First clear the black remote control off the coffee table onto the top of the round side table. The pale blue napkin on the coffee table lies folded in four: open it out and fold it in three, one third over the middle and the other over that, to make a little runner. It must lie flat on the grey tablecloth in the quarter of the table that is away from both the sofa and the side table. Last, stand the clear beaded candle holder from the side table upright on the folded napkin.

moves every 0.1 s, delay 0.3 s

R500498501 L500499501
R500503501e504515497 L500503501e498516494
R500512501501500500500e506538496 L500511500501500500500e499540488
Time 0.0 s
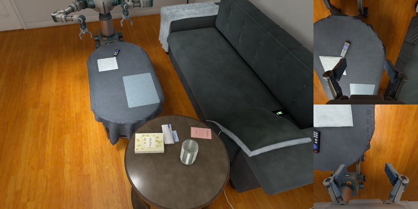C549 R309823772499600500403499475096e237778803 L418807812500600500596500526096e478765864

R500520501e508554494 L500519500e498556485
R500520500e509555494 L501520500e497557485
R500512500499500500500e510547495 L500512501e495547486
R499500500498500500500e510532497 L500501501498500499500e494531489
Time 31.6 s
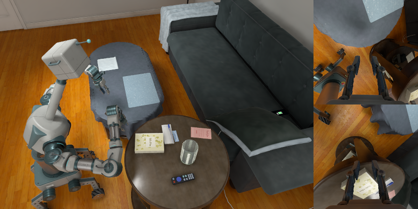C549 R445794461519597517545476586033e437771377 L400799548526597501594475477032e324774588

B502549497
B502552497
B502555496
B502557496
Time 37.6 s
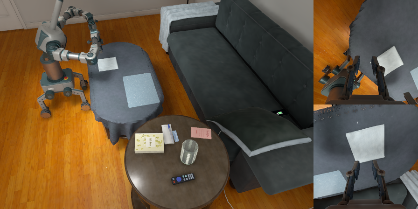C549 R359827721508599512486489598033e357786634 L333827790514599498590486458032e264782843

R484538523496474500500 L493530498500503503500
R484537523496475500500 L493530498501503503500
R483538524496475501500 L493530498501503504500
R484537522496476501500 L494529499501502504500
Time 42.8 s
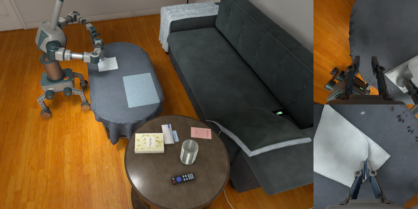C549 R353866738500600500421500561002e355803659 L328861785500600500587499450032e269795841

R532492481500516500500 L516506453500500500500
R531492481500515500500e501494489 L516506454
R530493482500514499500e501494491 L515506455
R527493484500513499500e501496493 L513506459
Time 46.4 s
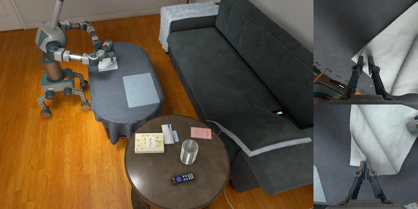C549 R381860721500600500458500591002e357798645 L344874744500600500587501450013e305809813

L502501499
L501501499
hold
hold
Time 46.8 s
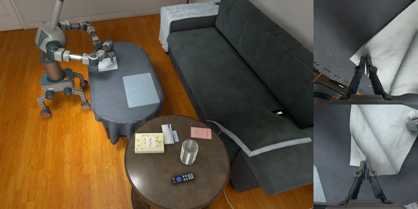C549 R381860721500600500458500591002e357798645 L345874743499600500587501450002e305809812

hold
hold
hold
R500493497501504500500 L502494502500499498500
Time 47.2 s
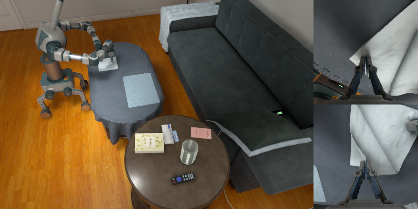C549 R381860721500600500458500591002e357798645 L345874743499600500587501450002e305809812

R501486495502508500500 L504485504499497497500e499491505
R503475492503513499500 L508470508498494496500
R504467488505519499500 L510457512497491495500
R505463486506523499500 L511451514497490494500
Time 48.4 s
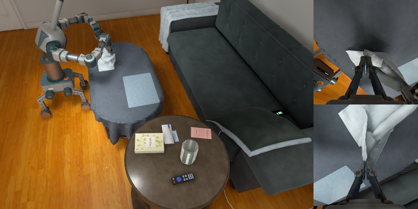C549 R387827709511598516526482595002e356787627 L357832756521597492595478479002e299791824

R516462491508521498500 L522456517496491492500
R520463493511517497500 L525457518496493490500
R524463494513513496500 L528459518496495489500e498488501
R527463495513511495500 L532461519496496489500e501489499
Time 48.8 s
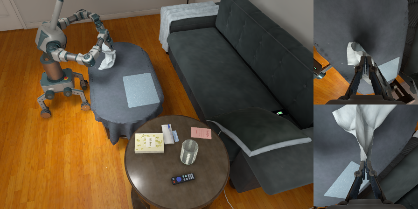C549 R392810704519596521556472578002e354781622 L365812764532594491595468496002e297783827

R529463497514511494500 L534462519495497488500e502492498
R531464498514512495500 L535464519495497488500
R532463498514512495500 L535463520496496488500
R531463499514511494500e502492506 L535463520496496488500
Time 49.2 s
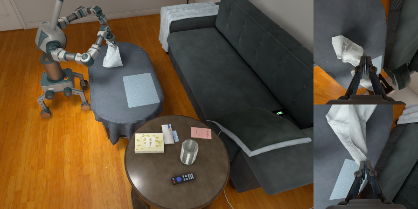C549 R404795702530589533568456558002e353777618 L379794772546588487589454505002e296777827

R531464499513511494500e500492504 L536464520496496488500
R528468499512511495500 L532469517496497489500
R524474499511509495500 L526474514496497489500
R517483500507505496500 L519483509498498492500
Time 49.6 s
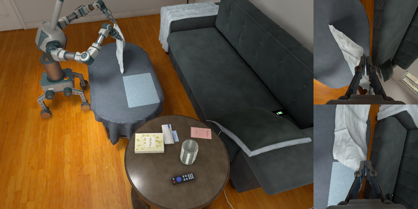C549 R416781701541580544572442538002e353773619 L393781780559579484581442513002e298773825

R511492501503502497500 L513492505500499496500
R508496502501501497500 L509496503501500497500
R504501501 L504500501
R493510499499500501500 L493510498500499501500
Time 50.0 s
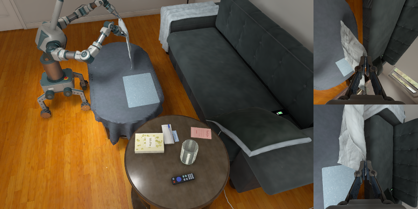C549 R428770701552570549572433519002e353771621 L405770786570569483571433519002e301771822

R482519496498500503500 L483520495500499504500
R473528493497501505500 L473529492500499506500
R466534491496501506500 L466534491500499508500e486513513
R464536490495501507500 L464536490500499509500e485512513
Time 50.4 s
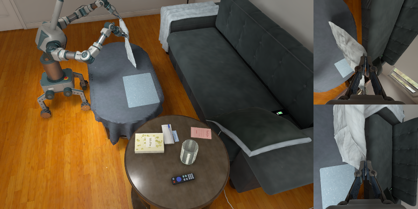C549 R429772701553569549571432519002e354772621 L406772787571569484571432519002e302772822

R464536490496501508500 L464536490500499509500e488513510
R464538491496501508500 L464538490500499509500e488514509
R464537491495501508500 L464537490500499509500
R463536490495501508500 L463536490500499509500
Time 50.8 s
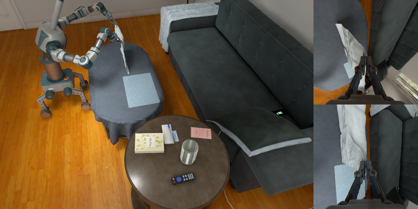C549 R414788697548576543577440521002e351778612 L391788782563576486577440520002e295778828

R464536490495501508500e492510487 L464536490500499509500
R464537490496501508500e492509488 L464536490500499509500
R464536490496501508500 L464536490500499509500
R464536491495501508500 L464537490500499509500
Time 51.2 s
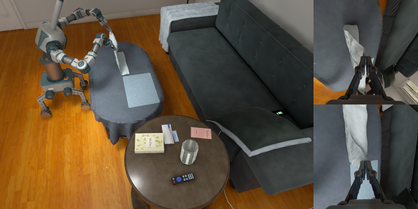C549 R398805693540584538584450523002e347784604 L376805778554583487584450522002e288783833

R465534491495501507500 L466534490500499509500
R465534491495501507500 L466533490501499509500
R466533491494501508500 L466533491501499509500
R467532491493501508500 L466532491502499510500e497509500
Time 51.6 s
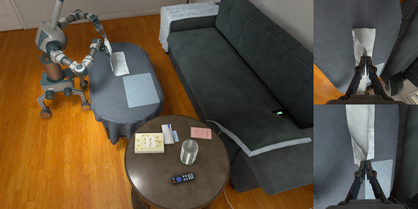C549 R384819690532589532588459524002e343789598 L362819775544589488588459523002e282789836

R467531491493501507500 L467531491503499510500e500508499
R467530491493501507500 L468530491503499509500
R467530492493501507500 L467530491502499510500
R467529492493501507500 L468529490502499510500
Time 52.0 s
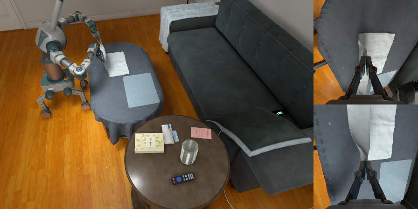C549 R368837685522595523593473525002e340793595 L346836770531595491593472524002e279793837

R467529492493500507500e501511504 L467529490503499510500
R468530492493500507500e501511505 L468529491503499509500
R468529492493501507500 L468529491502499509500
R468527492493501507500 L468527491502500509500
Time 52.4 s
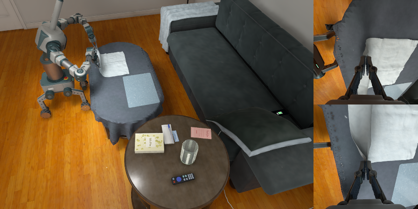C549 R353851682512598512595485526002e339799595 L331850766517598495596485525002e279799836

R469525492494501506500 L469525491502500509500
R473518493496501503500 L473518492
R476512494 L476512494e496506499
R481507495 L481507495
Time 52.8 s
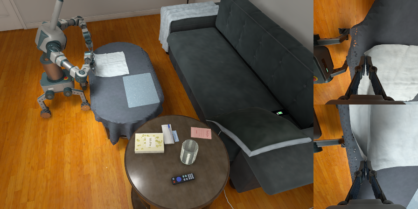C549 R339864678502600502597498526002e339804597 L317864762503600499597497525002e279806834

R487504496500500501500 L488504497
L494501499500500501500
R498499500
hold
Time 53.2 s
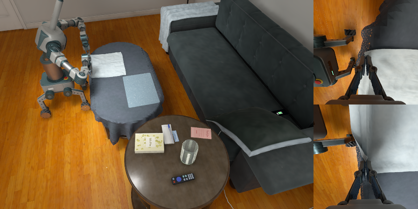C549 R330869676500600500597500525002e337809597 L308869759501600500597499525002e278809833

hold
hold
hold
hold
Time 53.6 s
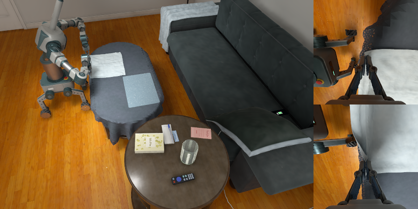C549 R329870676500600500597500525002e336809597 L307869759500600500597500525002e277810833

R500499500
hold
hold
hold
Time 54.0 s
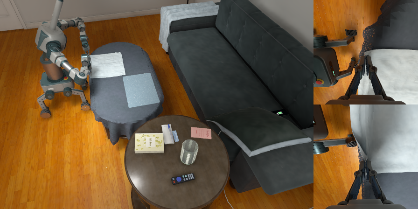C549 R329870676500600500597500525002e336809597 L307869759500600500597500525002e277810833

R500495499500503500500 L502496500501498500500
R502491499500506500500 L505492501501496500500
R506486499500510500500 L511486503500494500500
R509482499500515500500 L516482504500491500500
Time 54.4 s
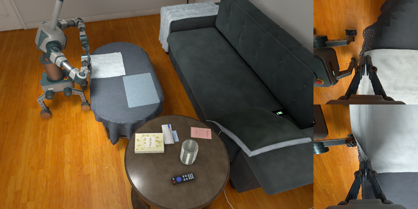C549 R329870676500600500597501525002e336809597 L308869759500600500597500526002e277810833

R514481500500517500500 L520480505500488500500
R518482502500517500500 L523482505500486500500
R523484504499517500500 L526484505500484500500
R527486506499517500500 L527486506501483500500
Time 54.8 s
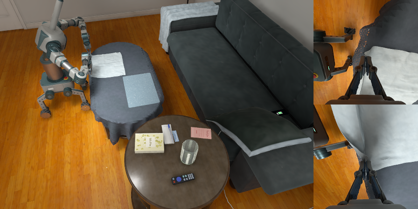C549 R332865675500600500599500510002e336807596 L312864760500600500594500535002e279807833

R528492506500517499500e507495508 L526492506501484499500
R527499506500516499500e506498507 L525499506500485499500
R526507506500514499500e505503508 L524506505500486499500
R526513506500512500500 L523512505500487499500
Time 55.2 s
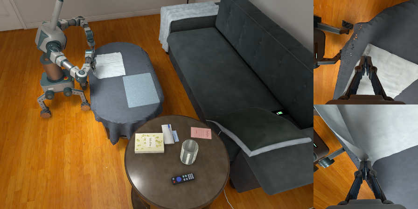C549 R344858677499600500598501481002e339805598 L325857763499600500581500558002e284805832

R526517506500512500500 L522516505500488499500
R525519506501512499500 L521518505500488499500
R523520506501511499500 L520519504500489499500
R521519505500510499500 L519518504500490500500
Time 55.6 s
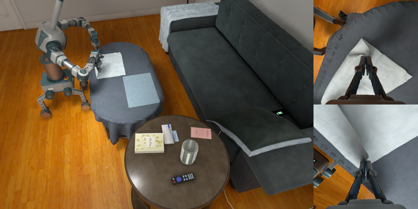C549 R356862680499600499592501460002e341805601 L336861765500600500567500574002e287806829

R513514503500506499500 L515513504500494500500
R506510501 L511508503500498499500e506502495
R503507501 L508506502e505501496
R501506501 L507505501e505502496
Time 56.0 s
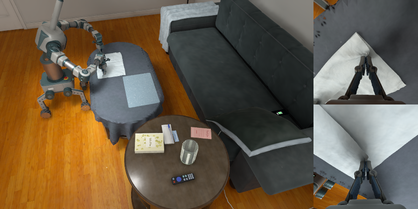C549 R366871682499600500584501446002e342809606 L345870767499600500555501584002e290810826

R500503500 L504503500
hold
hold
hold
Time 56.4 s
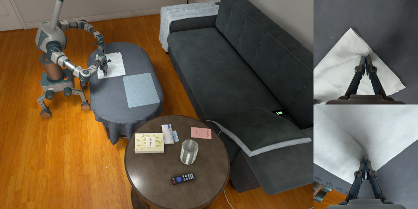C549 R367875682500600500584500446002e342811607 L349873768500600500554500584002e291811824

R504498501 L502498501
R507497502 L505497502
R507499502 L505498502
R506500501500500499510 L503499501500500499510
R504501500500500499506 L501498501500500499506
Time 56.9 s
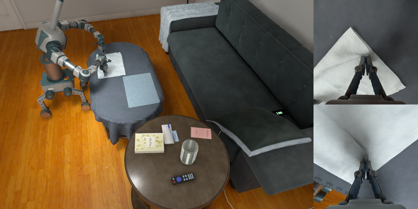C549 R368874683500600500584500446002e343811607 L349873768500600500554500584002e292811824

R502501499500500500510 L500497500501500500510
R502502498 L500495500
R502502498500500500516 L500493501500500500513
R502502498 L501492502
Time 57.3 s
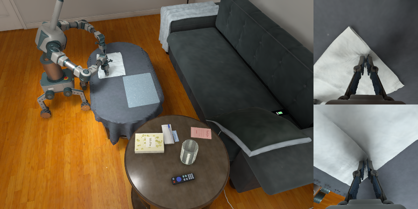C549 R371874683500600500584500446011e343811608 L351873769500600500554500584006e292811824

R502502497500500500509 L501492502500500500509
R503502497 L501492502
R502502497500500500503 L501491501
R502501498 L500487500
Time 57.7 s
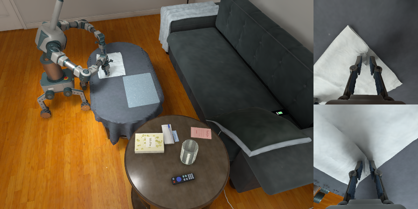C549 R372874683500600500584500446022e343811608 L351871769500600500554500584021e293810824

R501500498 L498484499500501500494
R501495498 L492487495500506500500
R500490498 L485494490500511500488
R500486499 L483501489500514500500
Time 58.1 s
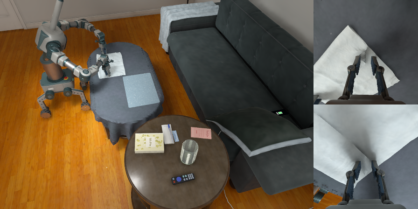C549 R373874682500600500584500446032e343811608 L352867770500600500554500584029e293808825

R500485499 L484507490500515500493
R501487499e503493501 L489515493500514500500
R502490498 L495519497500513500500
R504493497 L504515503500509500500
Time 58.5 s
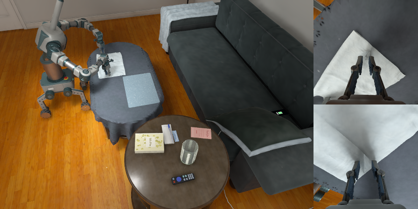C549 R374872681500600500584500446032e343810607 L348864767500600500564499577016e292808826

R505496497 L512508509500504500500
R505497497 L517503513500502500500
R504497496 L519500515e506496497
R505497496 L519499515500500500497e506495497
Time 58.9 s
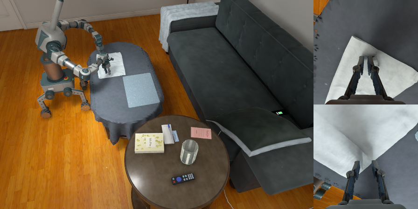C549 R375867680500600500584500446032e344807607 L345872765500600501579499562009e291810825

R505498497 L517500514
R504499497 L512501510
R503499498 L508500507500500499509
R502498498 L505493504
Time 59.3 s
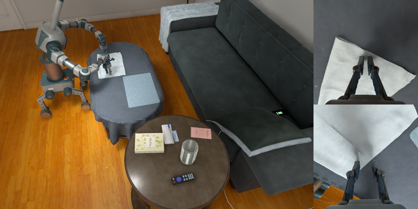C549 R377867679500600500584500446032e344806606 L353873772500600500580500560009e293809824

R502498500500499500500 L505486503500500499515
R511499503500493500500 L514484503500504500500
R522499508500486499500 L525486505500508500505
R532500512500480499500 L535491505500511500500
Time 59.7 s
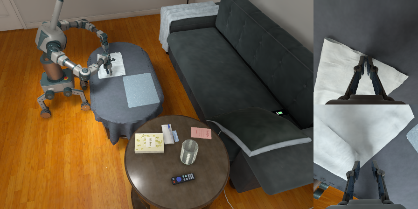C549 R379867678500600500584500446032e344806606 L357873775500600500580500560011e294808824

R538501515500476499500 L541496506500514500505
R541500516500473499500 L543499506500515499500
R541500516500473499500 L543499506500515499505
R540499516500474499500 L542498505501514499500e530493464
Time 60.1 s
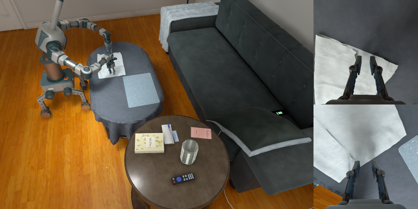C549 R388867681500600500593500463032e347806612 L368868777500600500586500551023e300806820

R536499514500476499500 L538498504501513498500e528493463
R527499511500483498500 L528498504500510498500
R516499507500489498500 L517498503500506499500
R507498503 L507498501
